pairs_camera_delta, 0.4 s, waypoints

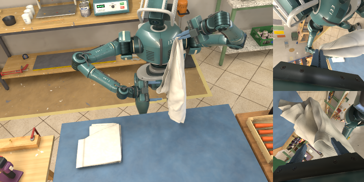R 125 -1 1297, 96 -4 28, -8 -99 14, 82. L 208 -257 1083, -66 12 74, 43 87 25, 3. Base. Camera 1289, -6 -70 -72

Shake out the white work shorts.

R: position x=+26 y=+0 z=+10 rotation rx=-0.2 ry=+0.1 rz=-0.1 | L: position x=+0 y=+0 z=+0 rotation rx=+0.0 ry=-0.1 rz=+0.1 grip=+1 | base forward=+0 left=+0 turn_left=+0.0
